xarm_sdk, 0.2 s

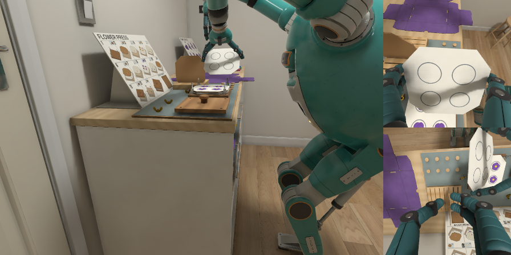R 480 -222 1045, -1 0 -100, -1 100 0, 12, tips 0 -15 145, 12 14 146, -12 14 146. L 410 -133 956, -1 -64 -77, -100 -1 2, 126, tips 0 83 141, 12 -84 141, -12 -84 140. Base. Camera 294 923 1016, 23 -91 -34, -97 -23 -4
right.set_servo_cartesian([480.3, -222.5, 1045.3, 179.9, -0.3, -179.7])
right.set_gripper_position(78)
right.move_thumb(0.0, -14.8, 145.1)
right.move_index(11.5, 14.2, 146.3)
right.move_middle(-11.5, 13.6, 146.3)
left.set_servo_cartesian([410.4, -133.0, 955.8, 178.7, -40.1, -88.6])
left.set_gripper_position(850)
left.move_thumb(0.0, 83.0, 141.3)
left.move_index(11.5, -83.8, 140.7)
left.move_middle(-11.5, -83.7, 140.5)
base.move(0.0, 0.0, 0.0)

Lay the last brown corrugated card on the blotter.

right.set_servo_cartesian([529.9, -213.2, 1022.4, 180.4, -0.2, -179.7])
right.set_gripper_position(79)
right.move_thumb(0.0, -14.2, 145.1)
right.move_index(11.5, 13.9, 146.2)
right.move_middle(-11.5, 13.1, 146.2)
left.set_servo_cartesian([422.7, -96.4, 936.6, 179.1, -23.7, -89.0])
left.move_thumb(0.0, 78.6, 143.2)
left.move_index(11.5, -81.0, 142.1)
left.move_middle(-11.5, -81.6, 141.7)
base.move(-0.2, -0.2, 0.0)
